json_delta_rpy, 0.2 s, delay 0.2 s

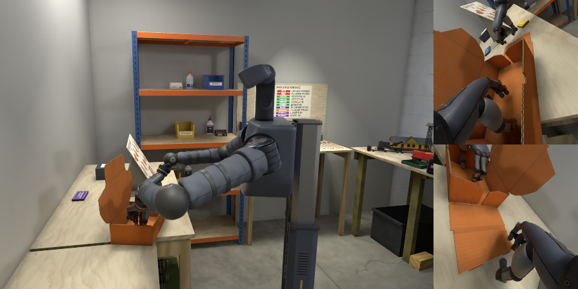R 560 -239 22, 7 8 -99, 69 71 10, 27, tips 16 17 107, 16 76 107, 6 43 74, -10 40 66, -21 39 59. L 522 65 27, 10 -1 -100, -51 86 -6, 56, tips 15 -11 125, 24 -82 126, 6 -82 126, -10 -40 67, -21 -39 60. Base. Camera 145 1227 607, 7 -98 -20, -100 -7 1

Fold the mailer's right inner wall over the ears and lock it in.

{"right": {"position": {"x": -1.9, "y": 0.2, "z": -12.2}, "rotation": {"roll": 0.0, "pitch": -0.5, "yaw": 0.0}, "grip": 0.29}, "left": {"position": {"x": 0.2, "y": 0.2, "z": -8.9}}}
